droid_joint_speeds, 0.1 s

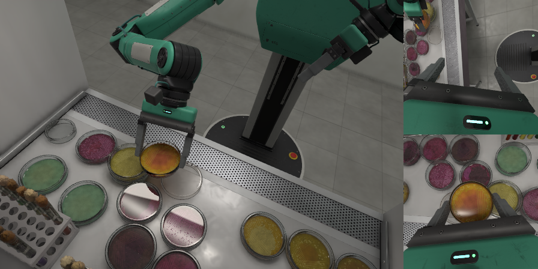R joints 46 38 -43 115 -141 90 40, 634 -192 904, 57 11 -81, 19 -98 0, 91. L joints 81 34 -57 144 -94 91 -1, 355 41 1049, 23 -45 -86, -91 22 -35, 110. Torso joints 570. Camera 923 -17 1395, -61 -19 -77, -41 90 11

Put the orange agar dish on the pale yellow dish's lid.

[-0.05, 0.12, 0.08, 0.00, 0.04, -0.04, 0.00, 0.26, 0.00, 0.00, 0.00, 0.00, 0.00, 0.00, 0.00, 0.00, 0.000]
